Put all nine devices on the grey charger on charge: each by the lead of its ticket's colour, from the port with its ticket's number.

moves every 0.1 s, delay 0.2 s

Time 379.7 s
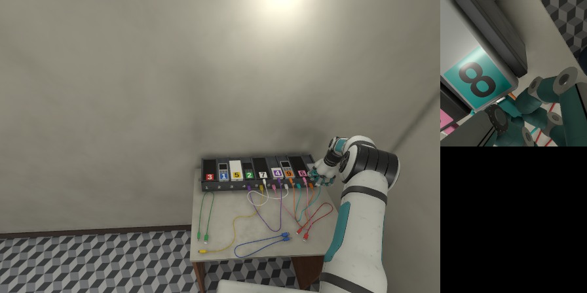C543 R619711407497600503502503400025t500528600i513499631m509514637r492514637l488500632e581595329

hold
Ri493499496r504492495
R499496505
R499496500
R500496493
R500497487
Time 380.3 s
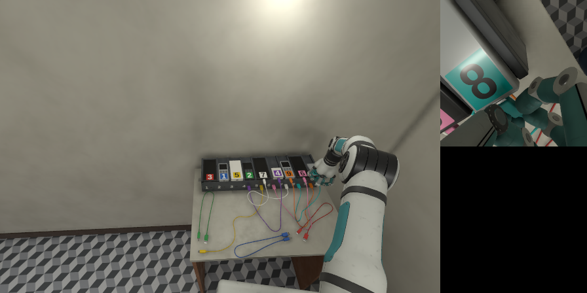C543 R619711407497600504502504400025t500528600i513498632m509514637r492514637l488499632e581594328

R500498484i492502495m497496497r504495497l507502495
R500498489t500500499i492503494m497498498r503498498
R500499495
hold
hold
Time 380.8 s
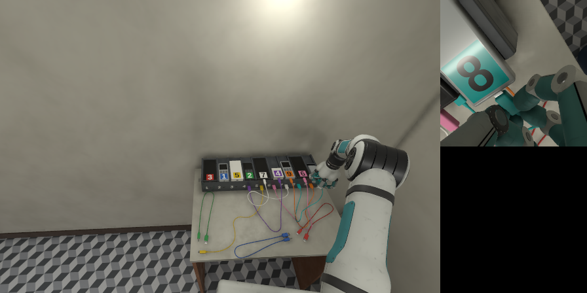C543 R620710402497600504502504400021t500528599i513496632m509511636r492511636l489497633e582589326

hold
R500499500496500500500
R500499501493500500500
R499500501492501500500
R499500500492501499500
R499500499492501499500
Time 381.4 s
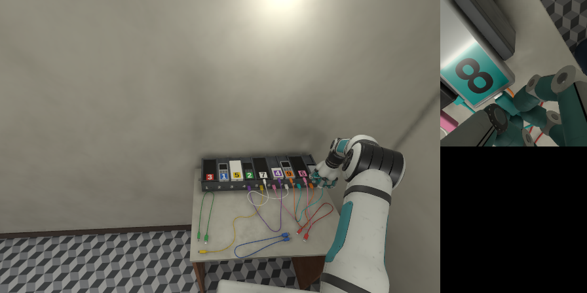C543 R620710402497600497502497400022t500528599i513496632m509511636r492512636l488497633e581594328

R499499500493501500500
hold
R500499499499500500500
hold
hold
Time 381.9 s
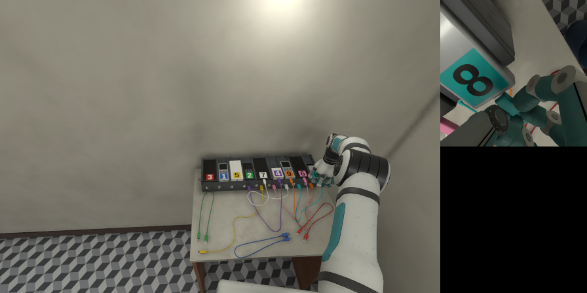C543 R619711402497599486500486401022t500528599i512496632m509511636r492512636l488498633e581600330

R500499501t500500501
R500499503
R499499504
R499499504
R499499504
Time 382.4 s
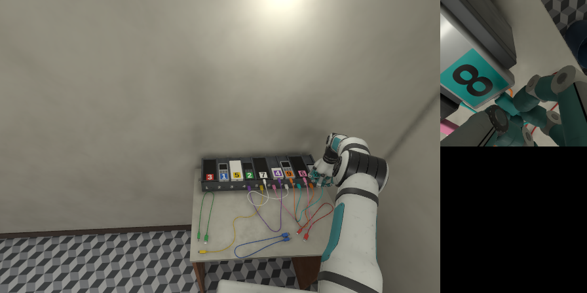C543 R619711403497599486500486401022t500528600i512496632m509511636r492512636l488498633e581602331

R500499504
R500498504
R499499503
R499498504
R499497506
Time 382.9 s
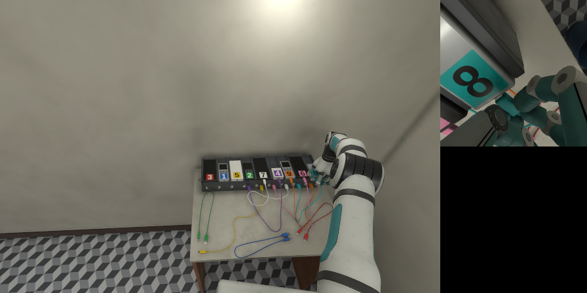C543 R619711406497599485500485401023t500528600i512497632m509512636r492513636l488499633e581605332

R499497507
R499497507
R499497507
R499497507
R499497506
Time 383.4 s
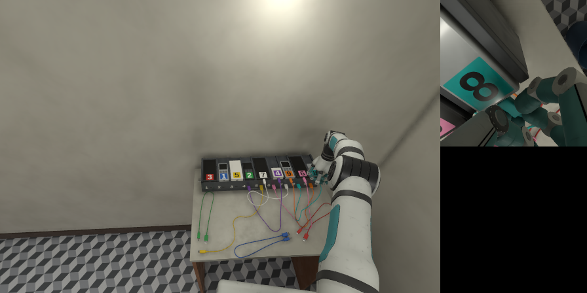C543 R619711408497599485500485401025t500528600i512499632m509514637r492515637l488500633e581608333

hold
hold
R499497501t500499499
R499498498i496500497m498496498r502496498l505498497
R499498498t500500501l505499497
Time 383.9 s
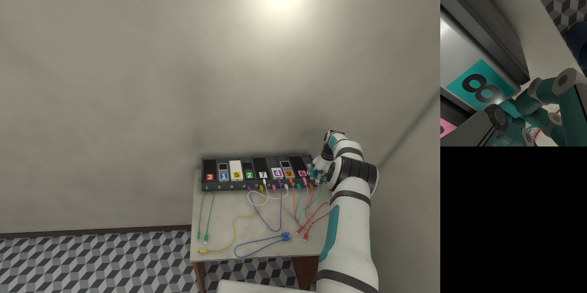C543 R619711408497599485501485401026t500528600i512499631m509515637r492515637l488501633e581608333

Rt500500501i495501497
Rt500500499l504501497
Rt500499499
Ri502499500m501502500r499502500l498499500
Rt500500499
Rl498499500
R499499499i504498503m503504503r497504503l496498503
Rt500500501i504498503r496503503l497495503
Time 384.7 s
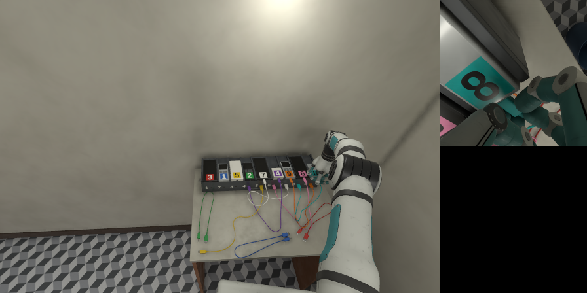C543 R619710407497599486500486401027t500527599i514498632m511515637r491516637l487500633e581606332

Rt500500502i504498503m503504502r496503503l497495503
Ri504498503m503504502r496503502l497495503
Ri504498503m503504502r497504502
Rt500500499i504498503m503504502r497504502l496495503
Ri505498502m503504502r497504502
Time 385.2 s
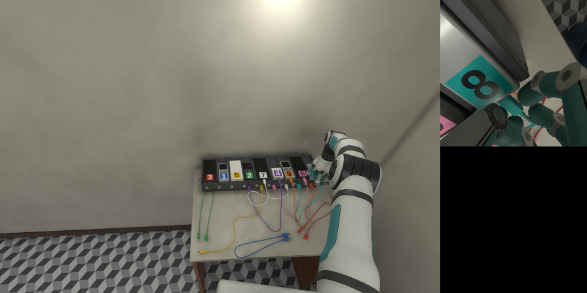C543 R619710407497599486501486401035t500527600i519495636m514520640r487520640l485498635e581606332

Ri505499502m503504502r497504502
Rt500500499i505499502m503504502r497504502
Ri505499502m503504502r497504502l496495503
R499499499t500500501i520493506m513518505r487518505l482489509
R499496496i520493506m513518504r487518504l483487509
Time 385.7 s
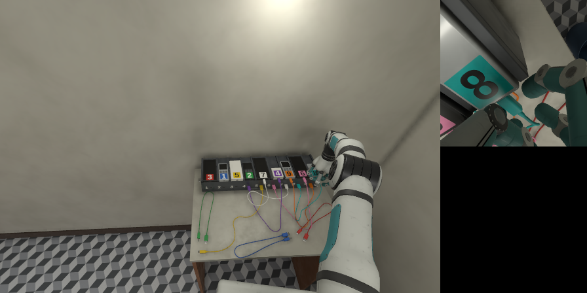C543 R619710407497599486501486401043t500528599i525493639m518525643r483525643l484498636e581606332

R499491492i521493505m514518503r487518503l483485508
R500483488i522493502m513518500r487518500l482484506
R500476485i522493501m513517499r488517499l480489504
R501469483i522493499m514519497r486519497l477496503
R501466483i516494499m510514498r489514498l476498501
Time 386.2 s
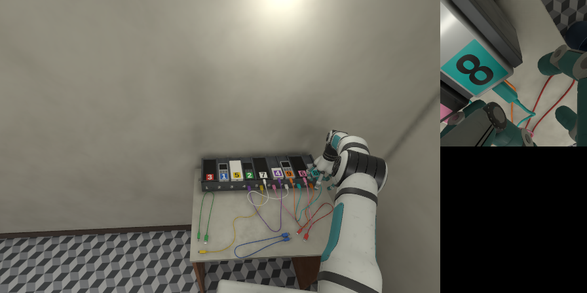C543 R619705403497599486501486401083t500528600i553484646m536550648r465550648l463482646e580596329

R500470486i511496500m507509499r492509499l476497499
R500476491i506497501m504505500r495505500l479496498
R500486496i505498501m502503501l484496498
R500495498i505498501l489497499
Ri505498500l493498499
